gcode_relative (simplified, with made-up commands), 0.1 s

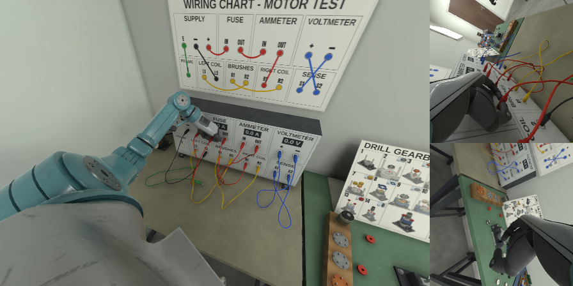R 375 -371 163, 30 -26 -92, 66 75 0, 11, tips 18 28 106, 17 66 108, 6 43 74. L 477 468 182, 35 14 -93, -38 93 0, 2, tips 19 -35 106, 19 -57 107, 7 -45 63. Base. Head 46 40. Camera 97 61 633, 53 55 -64, 72 -70 0

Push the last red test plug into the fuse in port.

T1 G91 G1 X0.0 Y0.0 Z0.0 A0.0 B0.0 C0.0 S11.3
T2 G91 G1 X2.0 Y1.2 Z-0.1 A0.0 B0.1 C-0.8 S0.0
T2 M100 (thumb) 0.7 -4.2 -4.0
T2 M100 (index) 1.3 3.9 -4.0
